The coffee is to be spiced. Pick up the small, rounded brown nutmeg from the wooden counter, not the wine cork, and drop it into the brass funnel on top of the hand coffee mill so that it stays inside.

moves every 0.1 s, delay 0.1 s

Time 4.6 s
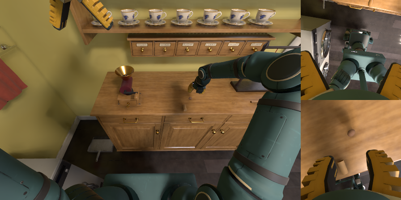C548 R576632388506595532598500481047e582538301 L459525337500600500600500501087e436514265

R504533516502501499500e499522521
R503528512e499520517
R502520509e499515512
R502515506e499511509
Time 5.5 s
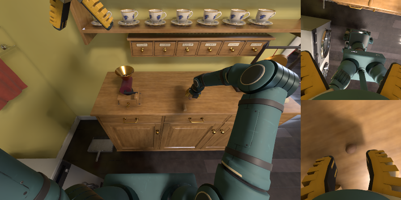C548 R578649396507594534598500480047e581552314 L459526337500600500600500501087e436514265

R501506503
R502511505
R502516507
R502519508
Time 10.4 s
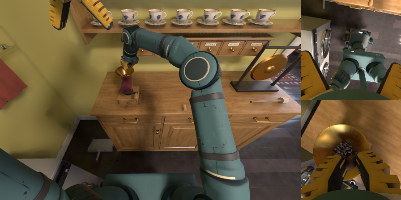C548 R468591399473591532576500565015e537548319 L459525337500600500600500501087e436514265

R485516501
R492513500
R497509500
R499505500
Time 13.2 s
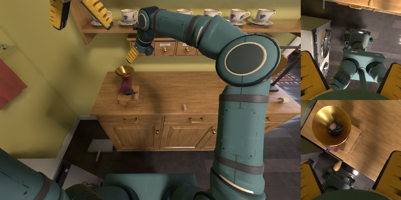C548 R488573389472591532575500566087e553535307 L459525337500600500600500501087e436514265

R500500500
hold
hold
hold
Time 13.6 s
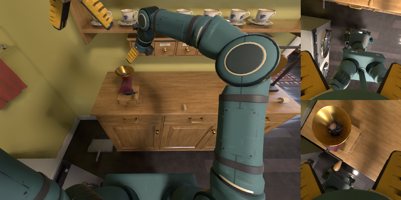C548 R488573390472591532575500566087e553535308 L459525337500600500600500501087e436514265

hold
hold
hold
hold
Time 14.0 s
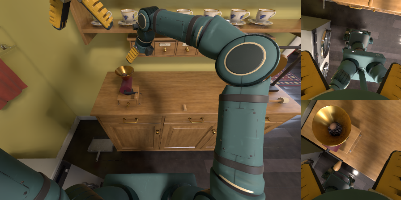C548 R488573390472591532575500566087e553535308 L459525337500600500600500501087e436514265

done
